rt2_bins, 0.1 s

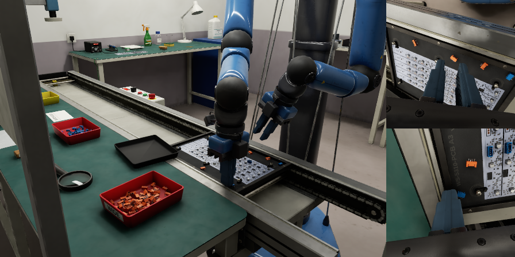R 569 72 806, 0 0 -100, -98 18 0, 0. L 343 43 853, 3 -43 -90, 18 89 -42, 20. Base. Camera 1154 443 1215, -72 -59 -37, -64 77 0

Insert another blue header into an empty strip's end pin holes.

0 125 127 127 128 128 128 254 128 128 128 128 128 128 200 128 128 128
